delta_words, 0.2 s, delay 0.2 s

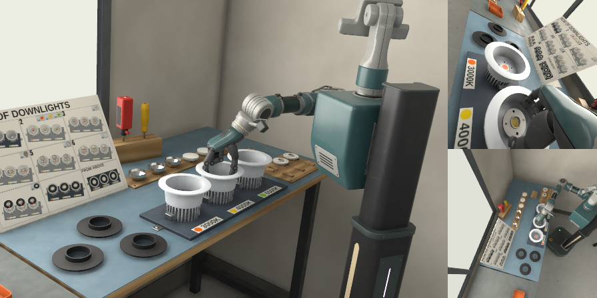R 41 578 1438, 1 100 0, -96 1 -28, 40, tips 15 9 124, 15 84 125, 7 45 63, -10 42 57, -22 42 51. Base. Camera 664, 3 33 94, 100 -9 0

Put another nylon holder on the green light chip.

R right 33 up 46 away 49 ccw 1 open 2t500499500i500501500m500498509r500498506l501498506 B500500500
